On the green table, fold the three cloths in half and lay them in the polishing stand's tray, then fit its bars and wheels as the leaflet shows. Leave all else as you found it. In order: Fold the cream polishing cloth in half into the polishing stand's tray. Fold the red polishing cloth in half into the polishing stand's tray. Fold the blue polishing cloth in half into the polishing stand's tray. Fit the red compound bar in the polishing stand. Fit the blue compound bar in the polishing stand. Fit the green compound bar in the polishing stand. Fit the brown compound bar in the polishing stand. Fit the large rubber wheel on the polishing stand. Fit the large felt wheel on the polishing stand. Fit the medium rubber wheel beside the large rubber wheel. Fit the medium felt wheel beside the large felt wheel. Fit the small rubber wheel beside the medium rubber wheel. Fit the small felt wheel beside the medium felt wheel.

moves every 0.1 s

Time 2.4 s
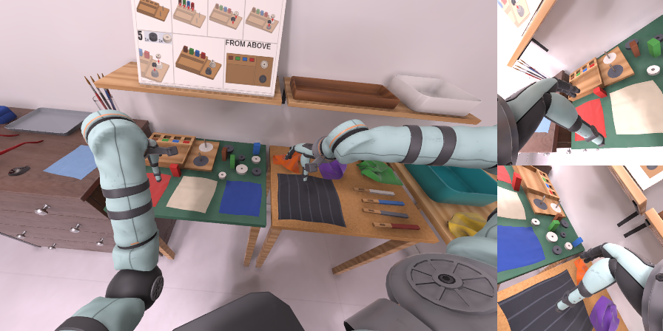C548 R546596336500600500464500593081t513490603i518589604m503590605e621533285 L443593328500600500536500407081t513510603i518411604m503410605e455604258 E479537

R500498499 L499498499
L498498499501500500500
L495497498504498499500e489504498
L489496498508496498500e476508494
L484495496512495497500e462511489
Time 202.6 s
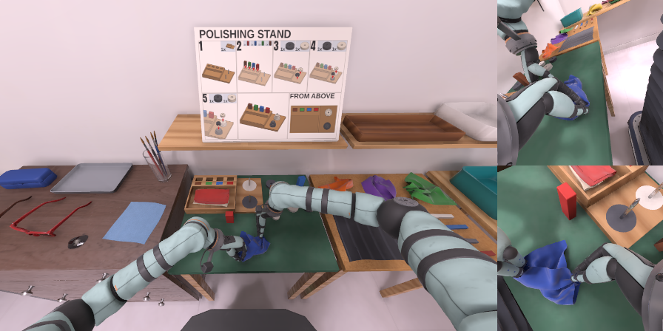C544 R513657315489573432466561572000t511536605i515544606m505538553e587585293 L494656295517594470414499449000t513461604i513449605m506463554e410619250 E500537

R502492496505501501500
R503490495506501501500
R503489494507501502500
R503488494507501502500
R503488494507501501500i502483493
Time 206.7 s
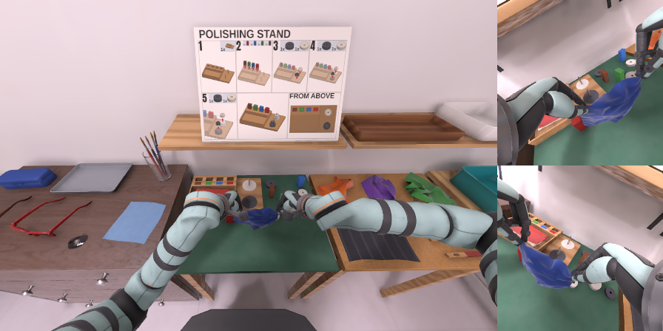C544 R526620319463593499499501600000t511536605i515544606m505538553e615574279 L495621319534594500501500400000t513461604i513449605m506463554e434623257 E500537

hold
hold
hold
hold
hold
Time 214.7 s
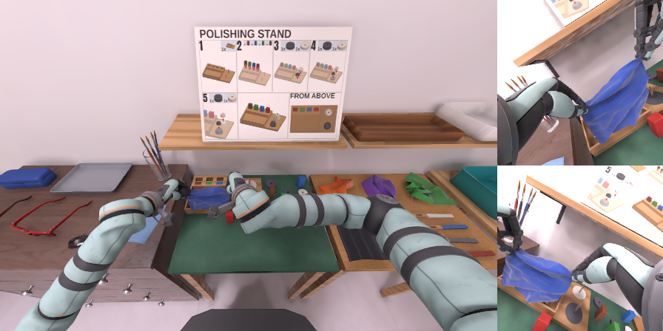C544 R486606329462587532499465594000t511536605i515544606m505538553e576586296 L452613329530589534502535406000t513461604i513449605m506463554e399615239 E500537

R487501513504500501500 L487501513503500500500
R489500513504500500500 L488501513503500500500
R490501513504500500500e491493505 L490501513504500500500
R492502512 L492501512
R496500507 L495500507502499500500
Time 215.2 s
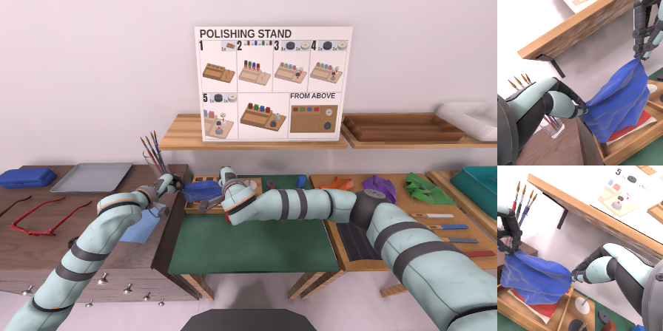C544 R479607337462585538499459591000t511536605i515544606m505538553e570584298 L445614337531587539501541409000t513461604i513449605m506463554e397613239 E500537

R500499501501499501500
hold
L502498498500500501500
R501498499
hold
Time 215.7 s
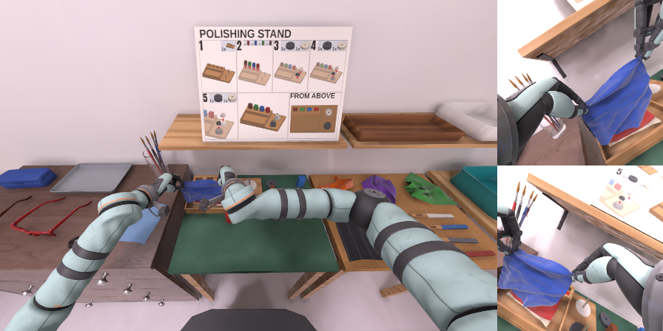C544 R478607339461584538499458591000t511536605i515544606m505538553e570584298 L444615338530586541502542409000t513461604i513449605m506463554e397614239 E500537

hold
hold
L502498499
R502498498
L502498499
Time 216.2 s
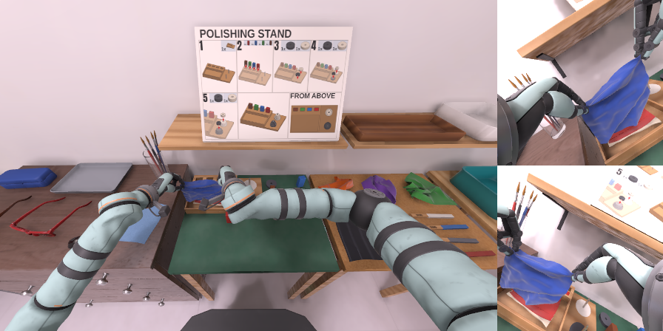C544 R478607338461584538499458591000t511536605i515544606m505538553e570584298 L444615338530586541502542409000t513461604i513449605m506463554e397614239 E500537

hold
hold
hold
hold
hold
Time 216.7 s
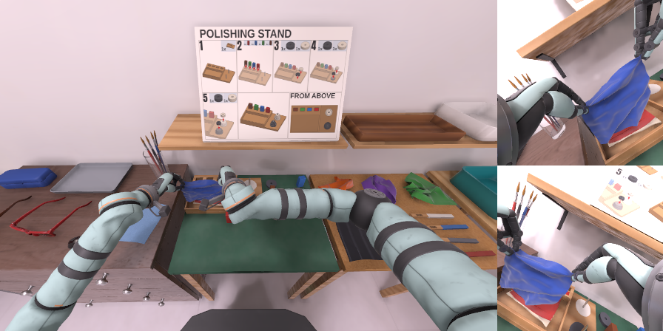C544 R478607338461584538499458591000t511536605i515544606m505538553e570584298 L444614338530586541502542409000t513461604i513449605m506463554e397614239 E500537

hold
hold
hold
hold
hold
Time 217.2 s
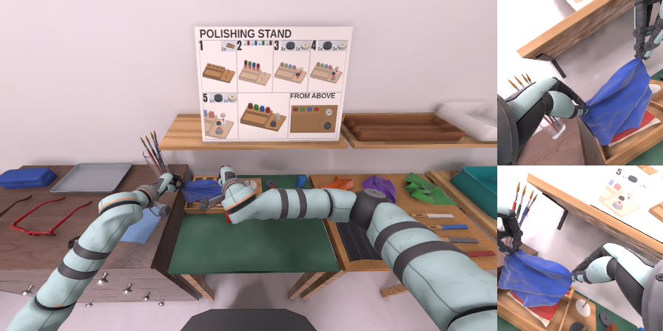C544 R478607338461584538499458591000t511536605i515544606m505538553e570584298 L444615338530586541502542409000t513461604i513449605m506463554e397614239 E500537

hold
hold
R501499500 L501498500
R501500503501500500500 L501499503501500500500
R501501507502500500500 L501501507503500500500
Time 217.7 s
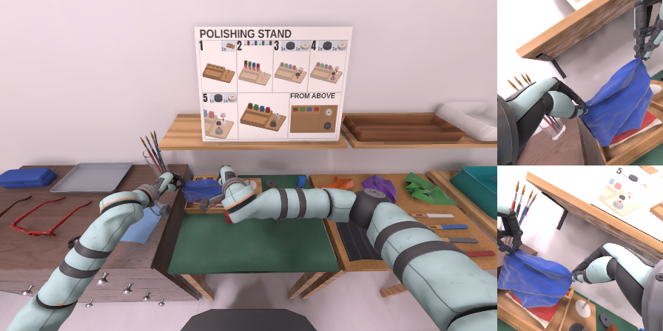C544 R478608340461584539499457590000t511536605i515544606m505538553e570584298 L444615339530586542502543410000t513461604i513449605m506463554e397614240 E500537

R501502510503500500500 L501502510503500500500
R501502510504500500500 L501502511503500500500
R501502511504500500500 L501503511504500500500
R501502512504500500500 L501502511504500500500
R501502512504500500500 L501502512504500500500
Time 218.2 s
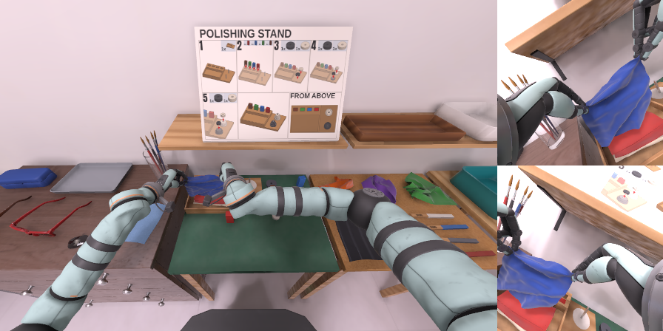C544 R478610346462581544498452588000t511536605i515544606m505538553e570584298 L444617346530583546501548412000t513461604i513449605m506463554e400615242 E500537

R501503512504500500500e497496502 L501503513504500500500
R501503513505500500500e497496502 L501504513505500500500
R501503514505500500500e496498501 L500504514505500500500
R501504515504500501500e496499501 L500503515504500500500
R501504516503500501500 L501503516503500501500
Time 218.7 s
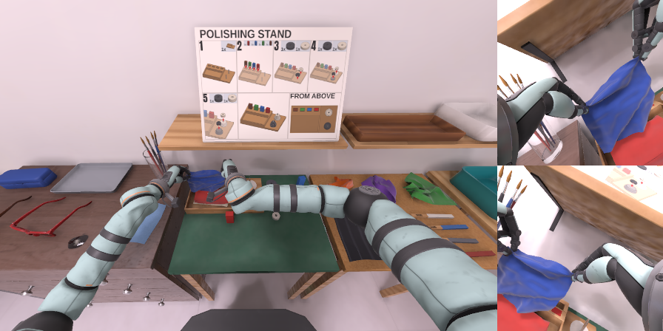C544 R478613355461577551499445583000t511536605i515544606m505538553e568583299 L444620355530579553501555417000t513461604i513449605m506463554e403616246 E500537

R501503519502500500500t503517494 L501504518502500500500
R501503520 L501503520502500500500
R501504519501500500500 L500503520
R501504517502500500500e491496502 L500504518501499500500
R501505512 L501505512i501506499
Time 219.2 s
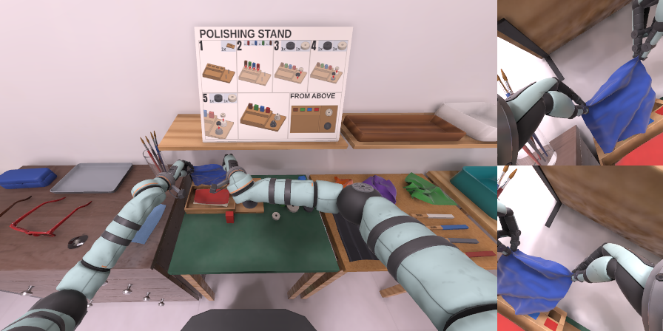C544 R478616365462576553499442582000t511536605i515544606m505538553e564581300 L444623365530578555502557418000t513461604i513449605m506463554e405614254 E500537

R501507506 L501507506
R501512501499500501500 L501511500499500500500
R501516497497500500500 L501515497497500500500
R501516495495500500500 L501516495496500501500
R502515494494500500500 L501514494495500501500
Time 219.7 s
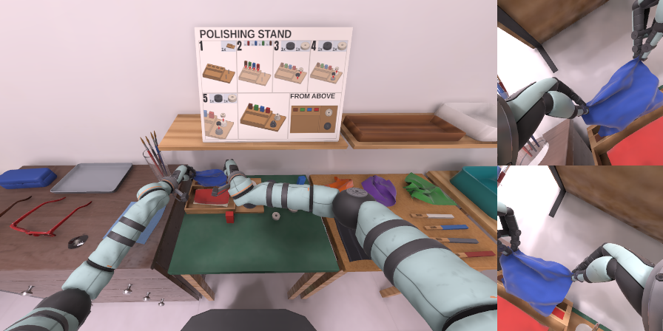C544 R478624366462578550499446584000t511536605i515544606m505538553e562584299 L444630366530580552502554416000t513462604i514450605m506463554e407615254 E500537

R501513490494500500500e499501500 L501512492494500500500
R501511487493500500500 L501510490493500500500
R501509485493500500500 L501508488493500500500
R501508484493500500500 L501508487493500500500
R501508483493500500500 L501508486493500500500
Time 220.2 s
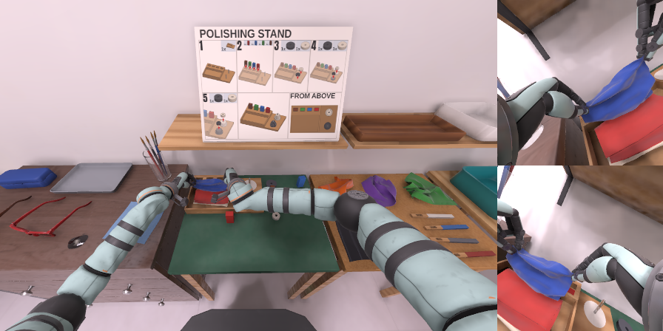C544 R478631359462584538499458591000t511537605i515544606m505538553e564586298 L444638360530586541502542409000t513462604i514450605m506463554e405615252 E500537

R501508484493500500500 L501507487493500500500
R501508485494500500500 L501507488493500500500
R501508486494500500500 L501506488493500500500
R501507487493500500500e501499500 L501506488494500500500
R501506487493500500500e501498501 L501506488494500500500
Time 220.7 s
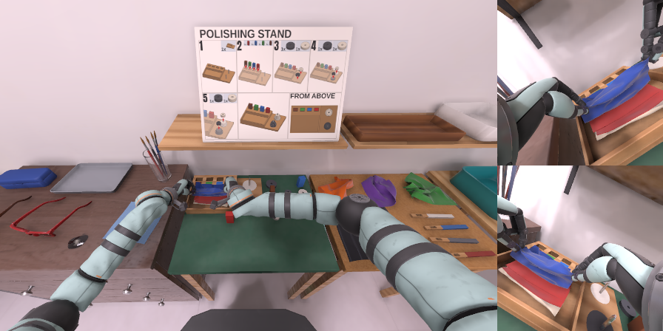C544 R478636351462588528499469595000t511537605i515544606m505538553e565588297 L444642354530590531502532405000t513462604i514450605m506463554e404615249 E500537

R501506487494500500500 L501505489494501500500
R501506488494500500500 L501504490494501500500
R501504489495500500500 L500504490495500500500
R501504489495500500500 L500504490495500500500
R501504489495500500500 L501503491495500500500
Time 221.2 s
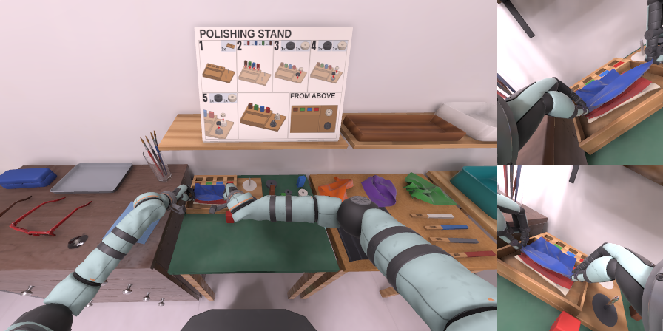C544 R478640345462591519499479598000t511536605i515544606m505538553e566589296 L444646348531593521501521402000t513462604i514450605m506463554e402615248 E500537

R501503490496500500500 L501503492496500500500
R501501494 L501501494
R501499498499500500500 L501499497499500500500
hold
hold
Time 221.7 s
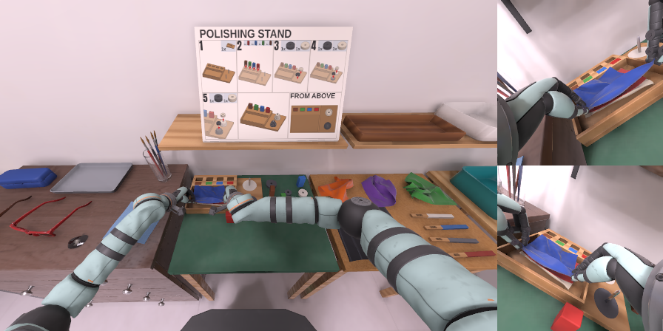C544 R478641343462591515499483599000t511536605i515544606m505538553e566589296 L444647346531594517502517401000t513461604i514450605m506463554e401614247 E500537

R501498496499500500500 L501498498499500501500
R501498494 L501498495
R501499493498500500500 L502498494498500500500
R501499491497500500500e501497501 L502498494497500500500
R502498491 L502497494497500500500
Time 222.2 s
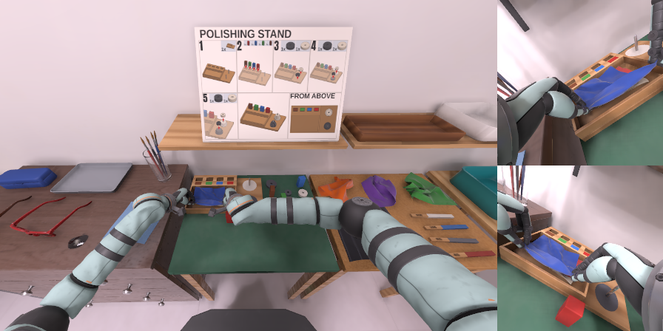C544 R478641339462592512499487599000t511536605i515544606m505538553e567589296 L444647343530594513502513401000t513461604i514450605m506463554e401614247 E500537

R502498492498500500500 L502497493498500500500
R502499493497500500500 L501498494498500500500
R501498493 L501498495498500500500
R501498496499500500500
hold
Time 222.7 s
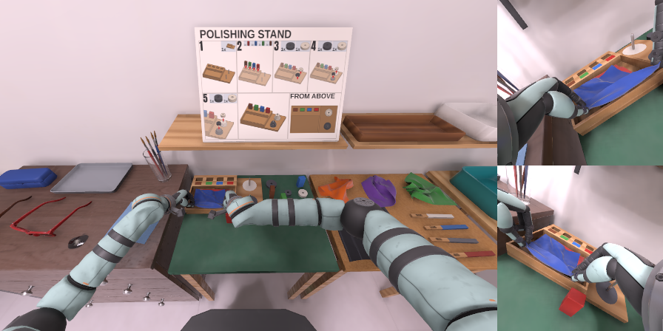C544 R479641336462592509499490599000t511536605i515544606m505538553e568590296 L445647341530595510502510401000t513461604i514450605m506463554e400614246 E500537

hold
R500497503 L501497501
R500495506 L500496503
R500494508499500500500 L500495504499500500500
R500494509 L500495505
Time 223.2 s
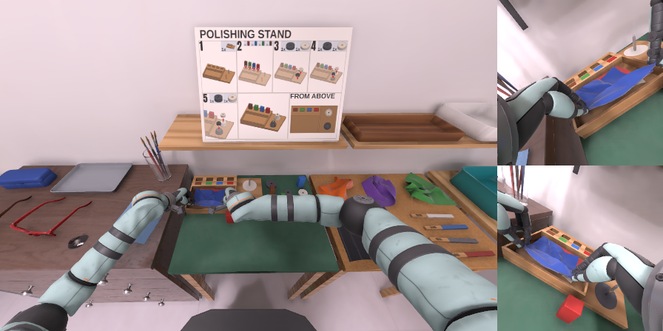C544 R478640340463592508499491600000t511536605i515544606m505538553e567588297 L444646343531595509502509400000t513461604i514450605m506463554e400613248 E500537

R500494510 L500495505
R500495511 L500496506
R500497512499500500500 L499497506499500500500
R499498512e494492504 L499498507
R499499513498500501500 L500498508498500500500
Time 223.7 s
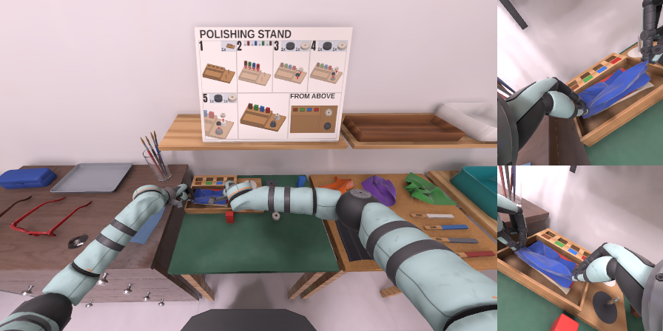C544 R477639347463592506499492600000t511536605i515544606m505538553e565585298 L444645347531595508502508400000t513461604i514450605m506463554e400612252 E500537

R500501514 L500499508498500500500
R500501514498500500500 L500499509498500500500
R500502513498500500500 L500499508498500500500
R500503512498500500500 L500499508498500501500
R500504512498500500500 L500500507498500500500
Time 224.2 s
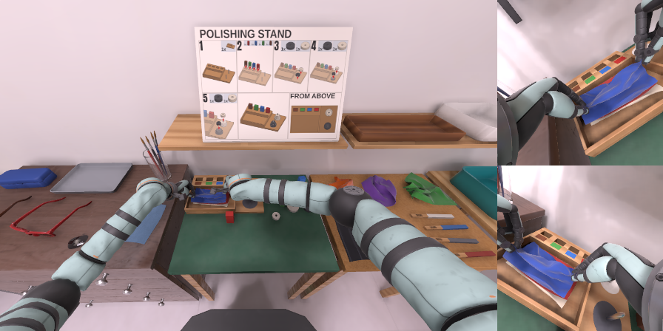C544 R477641354462593502499497600000t511536605i515544606m505538553e560583299 L443646352531595503501503400000t513461604i514450605m506463554e402610258 E500537

R500504511497500500500 L500501507498500500500
R500505510497500500500 L500502506497500500500
R501506510498500500500 L500502506497500500500
R501507508498500500500 L500502505497500501500
R501507507497500500500 L501502504
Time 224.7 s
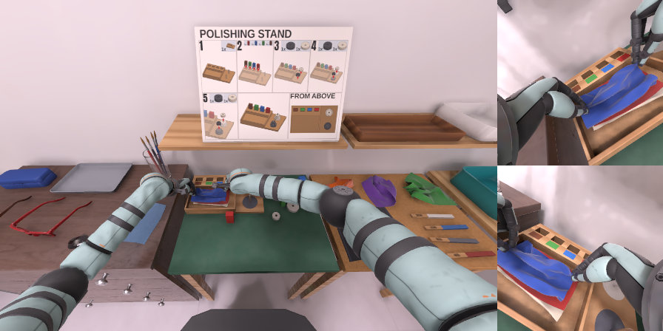C544 R476646360463593497498503600000t511536605i515544606m505538553e554583299 L443648355531595498501498400000t513461604i514450605m506463554e404608263 E500537

R501507506 L501502504498500500500
R501506506499500500500 L500502503498500500500
R501505504498500500500 L501502503498499500500
R501502502
hold
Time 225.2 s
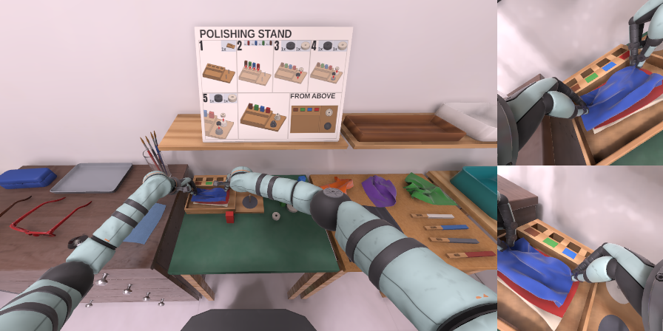C544 R476649363463593494498506600000t511536605i515544606m505538553e549583298 L443650357531595495502494400000t513461604i514450605m506463554e406608265 E500537

hold
hold
L500497499504500500500
L500495500507500500500
L500494499509500501500
L501493499511500501500
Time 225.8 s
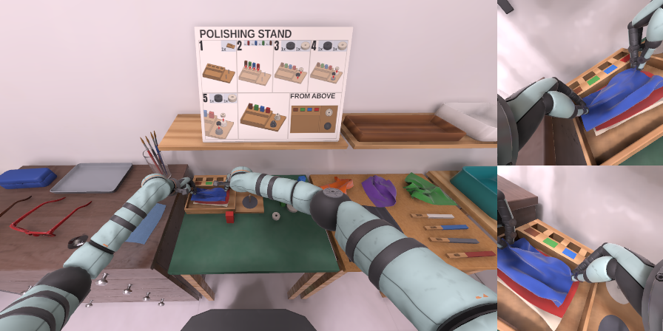C544 R476649363463593494498506600000t511536605i515544606m505538553e549583298 L443649357531595502502501400000t513461604i514450605m506463554e405609262 E500537

L501494499511500500500
L501494500511500500500
L501494500510500500500
L501495499508500500500
L501496499505500500500
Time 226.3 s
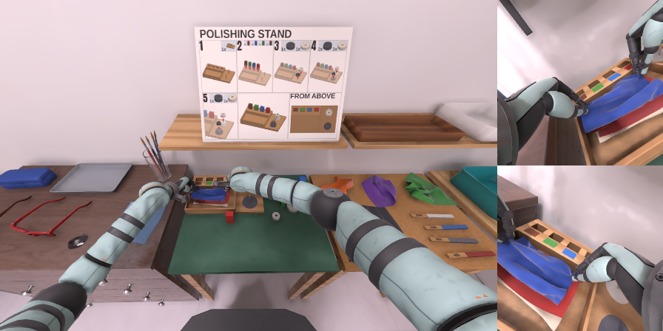C544 R476649363463593494498506600000t511536605i515544606m505538553e549583298 L443646358530593522502522403000t513461604i514450605m506463554e405613256 E500537

hold
hold
R501499500 L501504499498500500500
R501500501 L501510498496500500500
R501500501 L501508497494500500500
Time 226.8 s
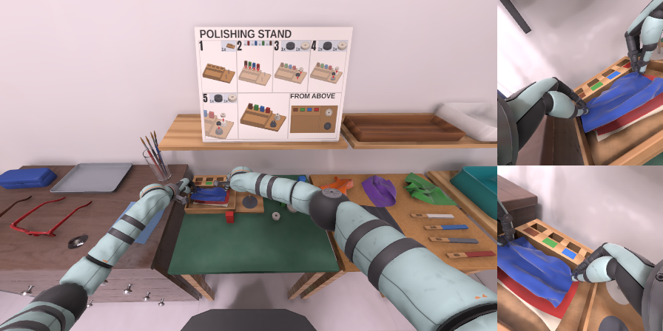C544 R476649363463593494498506600000t511536605i515544606m505538553e548583298 L443648358530593521502522402000t513461604i514450605m506463554e405613256 E500537

R501500500 L501505497493500500500
L501503498492500500500
R501499499 L501502498492500500500
R501499499 L501501498492500500500
R501499499 L501499499493500500500
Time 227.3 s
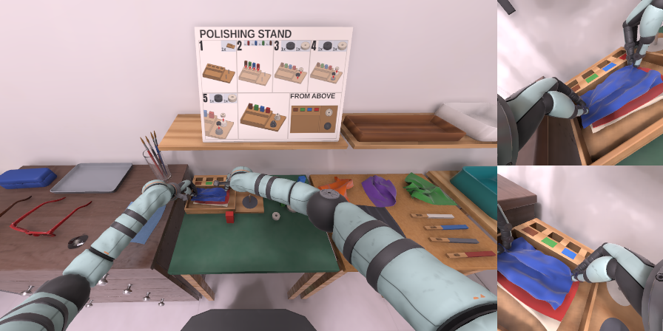C544 R476650364463593494498506600000t511536605i515544606m505538553e547584297 L443651357531595506502506400000t513461604i514450605m506463554e405611261 E500537

L500499499493500500500
L500499499494500500500
hold
hold
hold
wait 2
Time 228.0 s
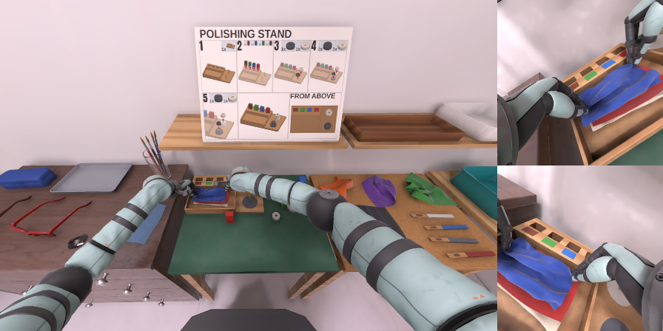C544 R476650364463593494498506600000t511536605i515544606m505538553e547584297 L443652356531595499502498400000t513461604i514450605m506463554e405609263 E500537

L501499499
L501500499
L501500499
L501500499
hold
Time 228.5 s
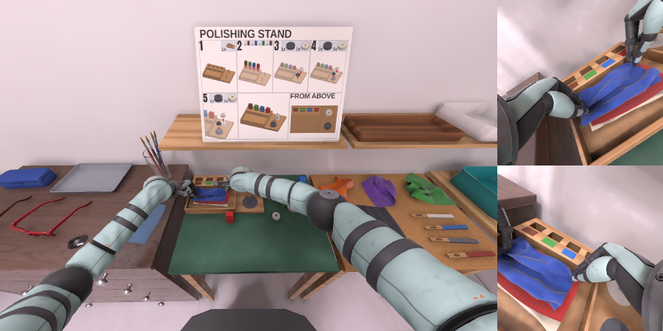C544 R476650364463593494498506600000t511536605i515544606m505538553e547584297 L443652357531595499502498400000t513461604i514450605m506463554e406609263 E500537

L501499499
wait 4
L501498500t500500499i500502499m500500502
L500498502t500510501i500497500m500500504
L500498502t500516500i499494500m500502505
L501498502t500516500i499493500m500500506
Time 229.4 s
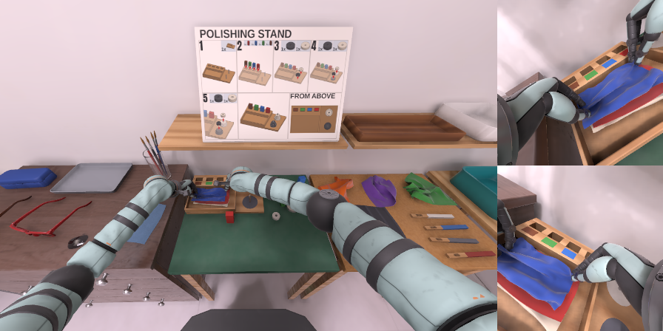C544 R476650364463593494498506600000t511536605i515544606m505538553e547584297 L443653357531595499502498400003t513471605i513446605m506464559e406609264 E500537

L501498503
L501498503t500505500
L501498502
L501499502
hold
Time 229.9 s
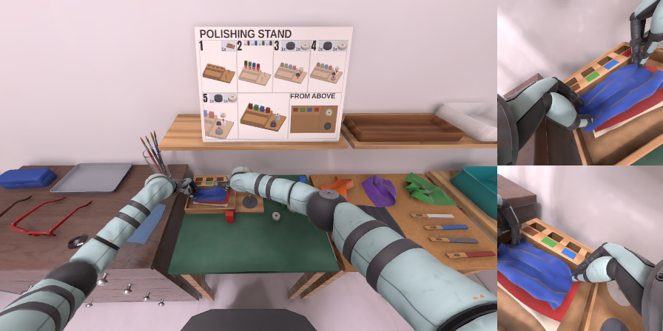C544 R476650364463593494498506600000t511536605i515544606m505538553e547584297 L443653359531595499502498400013t513479605i513443605m506463562e407608266 E500537

hold
L501499499
hold
L501499499
hold
Li500500501
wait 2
Rt503510496i501489495m500499502
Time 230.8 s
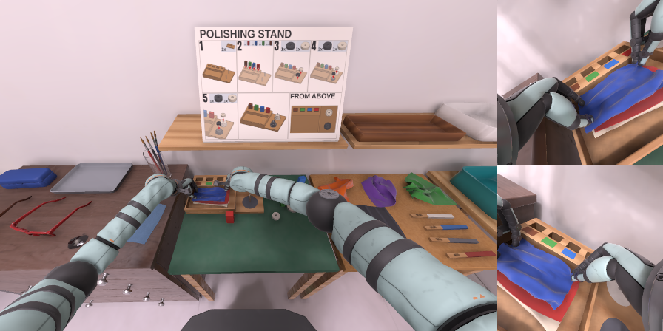C544 R476650364463593494498506600000t511536605i515544606m505538553e546584297 L443653359531595499502498400013t513479605i513443606m506463562e407608266 E500537

Rt502497499i499501499m500500505
Rt502488499i498510499m500498507
Rt502487499i497511499m500499507
Rt502487499i498512499m500500505
Rt500494500i499506500m500500502
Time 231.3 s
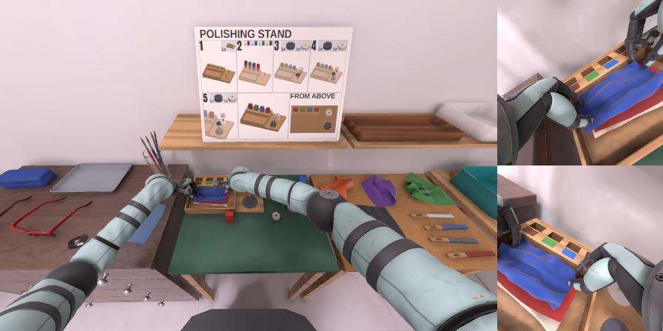C544 R476650364463593494498506600010t513524604i513555604m505536562e546584297 L443653359531595499502498400013t513479605i513443606m506463562e407608266 E500537

Rt500498500i500502500m500500501 Li500499499
Ri500499501
Rt500501500
hold
R502498499 L501496499500501500500
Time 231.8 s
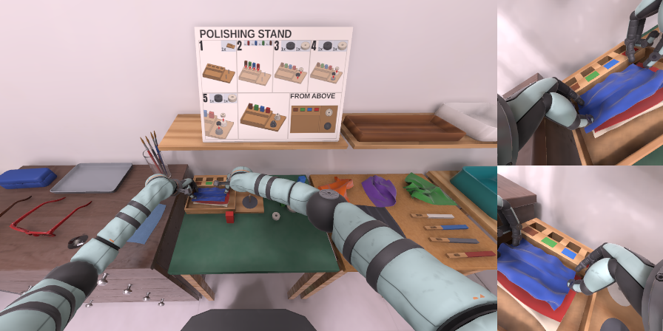C544 R476650364463593494498506600010t513523604i513555605m505536562e547584297 L443653359531595499502498400013t513479605i513443605m506463562e407608266 E500537

R504497499501498500500 L501493499t500498499i500499500
R506495499 L501489498t500493498i500504499
R506493498501500500500 L501486498501500501500t501488497i501509498m500500497
R506490496e510494504 L501485497t501487497i502511497
R505488495501501501500 L501484497501500500500t500505501i500497501m499500501
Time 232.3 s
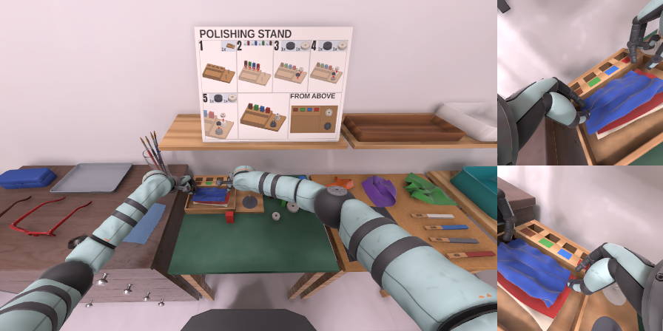C544 R479647364463593495497504600010t513523604i513555605m505536562e551582298 L443647359530595500501499400000t514468602i514451603m506463559e405607266 E500537

R505488494502501500500 L501485496502500500500
R504488492503501500500 L501486495502499500500
R504488491503501500500 L500487494502499500500m500500501
R504488490503501500500 L501487494
R504488489503501500500 L501488494502500500500
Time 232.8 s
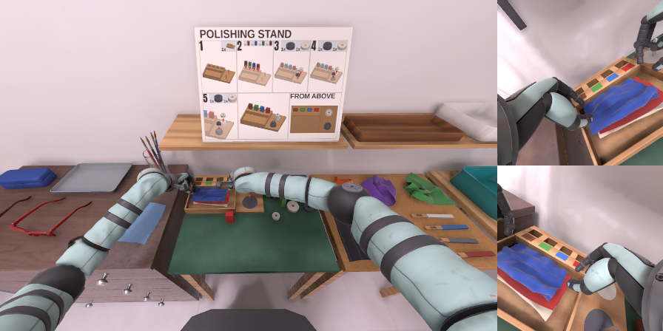C544 R480642361463593501499499600010t513523604i513555605m505536562e559581300 L443641357530595503502502400012t513478604i513443605m505463562e403607263 E500537

R503489489 L501490493
R502490489502501501500 L501491493501499500500
R502491490 L501493494501499500500
R502494494501500500500 L501495496
hold
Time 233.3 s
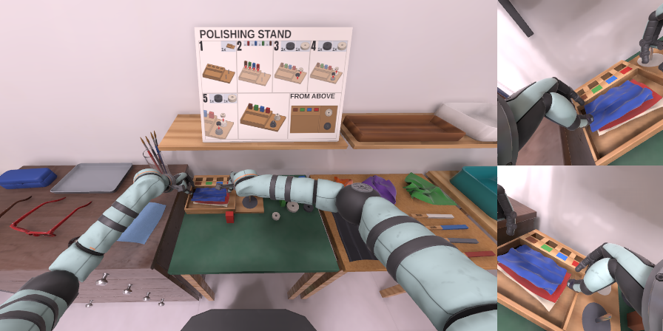C544 R481638356462593504501495600010t513523604i513555605m505536562e564581300 L443638354530595505503505400012t513478604i513443605m505463562e401607261 E500537

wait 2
Lt500501501i499498501m500500501
Lt499508502i500493502m500500508
Lt500519502i500481502m499491528
Lt500524500i503476500m498465540
Lt501524497i503480498m498453534
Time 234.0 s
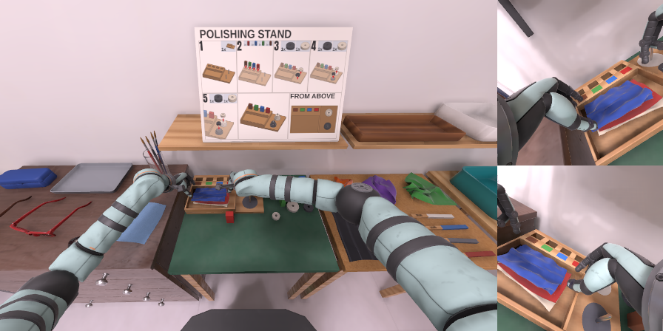C544 R481638356462593504500496600010t513523604i513555605m505536562e564581300 L443638354530595505503505400040t513493606i513426607m504456589e401607261 E500537

Lt500517497i504485497
Lm500479503
Lm501487500
hold
hold
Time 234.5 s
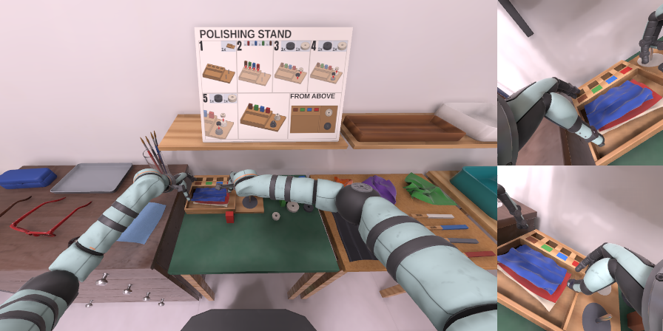C544 R481638356462593504500496600010t513523604i513555605m505536562e564581300 L443638354530595505503505400081t512510603i517411604m504412606e401607261 E500537

Lm500498499
Rt500499501i500502501m500500501
Rt500492502i500510502m499501508
Rt500480502i501521501m498512529
Rt500472500i504528499m498531540
Rt500473497i504524497m499549534
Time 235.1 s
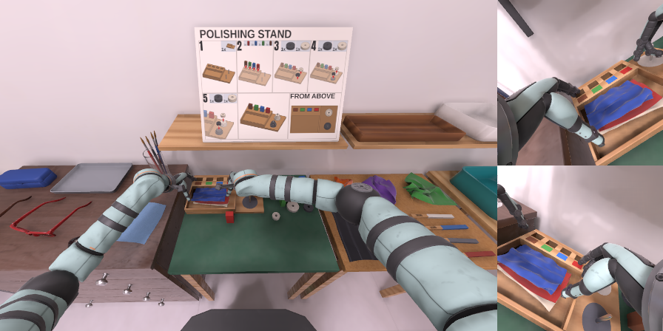C544 R481638356462593504500496600051t513502606i515579607m503552597e564581300 L443638354530595505503505400081t512510603i517411604m504410605e401607261 E500537

Ri504515497m500539517
Rm500528503
hold
hold
hold
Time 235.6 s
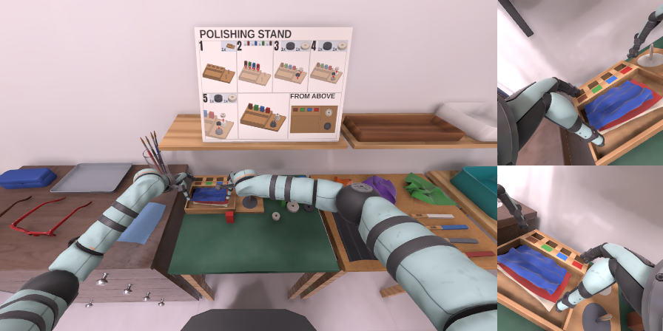C544 R481638356462593504500496600081t513490603i518589604m503589605e564581300 L443638354530595505503505400081t512510603i517411604m504410605e401607261 E500537

R511497498501500499500t500510501i500495501m500494500e509496501 L503497495501500501500t500495501i500505501m500506500
R522495498501499499500t500515501i500489501m500488500e519494501 L506496490t500489501i500511501m500512500
R529494499501498499500t500515501i500488501m500488500e525494500 L508495488501500501500t500487501i500512501m500513500
R531494499502498499500t500512500i500488500m500488500e527494498 L509494487502500502500t500487500i501511500m500513500
R533494499502499498500t500505500i500489500m500489500 L510495485t500488500i501511500m500512500
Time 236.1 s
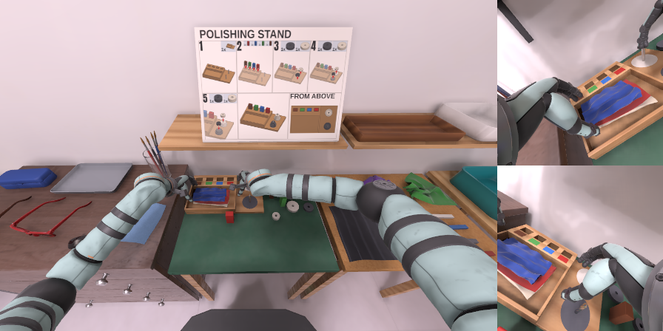C544 R494636356464593506498492600056t513506605i517575606m503575605e574579300 L446636349528596508503507400058t513496605i518425606m504425605e400609258 E500537

R535494499502499498500t500506500i500496500m500495500 L511496484501499502500t500496500i500502500m500502500
R537495499502498498500i500496500m500495500 L512496483502499502500t501488500i500508500m500505500
R538496499502497498500t500505500i500499500m500499500 L514496482502500502500t500497500i500503500
R540497499502498498500t501512499i500493500m500497500e530490492 L515497481502500502500t500492500i500505500
R541498499502498498500t500501500i500499500m500499500 L516498480502500503500t500502500i500500499
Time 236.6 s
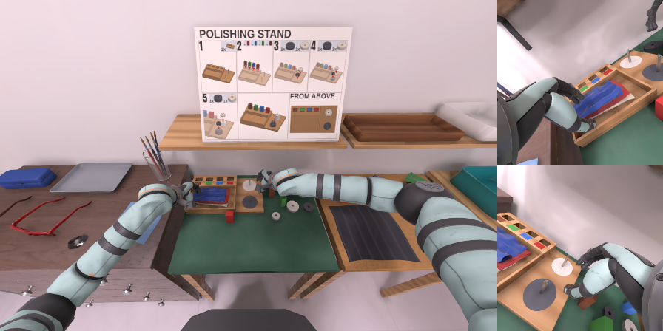C544 R515634356468594509494489599040t513515604i517567606m503569605e592574296 L453635340524596511504511401042t513486605i518433606m504432605e401612252 E500537

R541498500502497497500t500498500i500499500 L518498480502500503500i500499500
R541498500502497497500 L519499480502500504500i500499500
R541499500502498498500 L521499480502500504500t500502500
R541499500502498498500 L522499480502500503500
R540500500503497498500t500499500e520488487 L523499481502500503500
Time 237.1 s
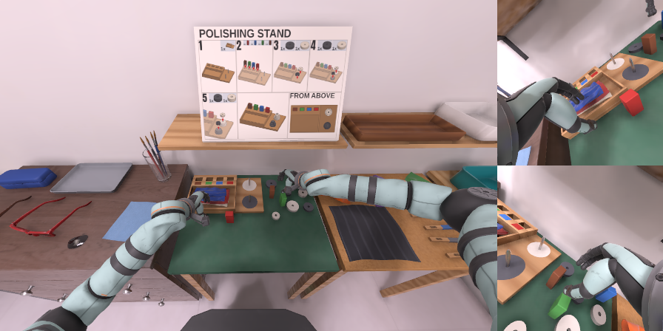C544 R538634357471595512489485598044t513511604i517568606m503568605e607570288 L464635329517597516503515401045t513489605i518432606m504432605e407618248 E500537

R538500500503497498500 L524500481502500504500
R536500500502498498500 L525501481502500504500
R535501500502498498500 L524501482502500503500
R533502501502498498500 L523500483502500503500
R530502501501498498500 L522500484502500503500
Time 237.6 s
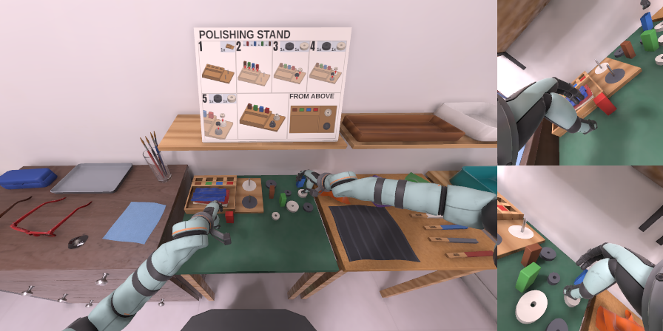C544 R557636358474595514484481597044t513511604i517568606m503568605e616565281 L477636320511597520502520402045t513489605i518432606m504432605e418624244 E500537

R527501500501498498500 L521501485501501502500e515506498
R523501500 L518501487501501502500e512504499
R513500499501500499500 L510500493501500501500
L503499497
L499499499
